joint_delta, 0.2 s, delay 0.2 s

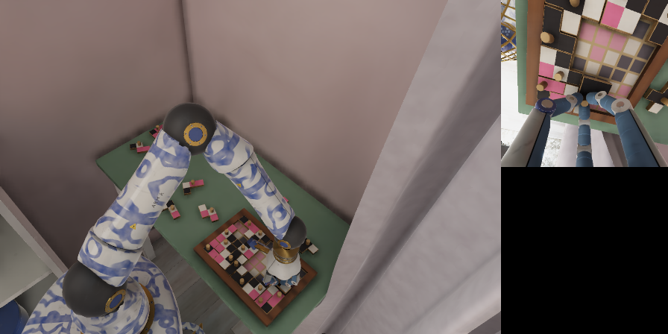R joints 38 49 -43 118 57 38 -57, 174 -385 811, -1 0 -100, 45 -89 -1, 7, tips 0 -11 146, 10 6 147, -10 5 146. Torso joints 544. Base. Camera -230 -248 1784, 64 -7 -77, -7 -100 3

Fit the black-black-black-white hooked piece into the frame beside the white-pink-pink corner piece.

R507503510501512493495493t500508496i489494494m510495494 B500500500
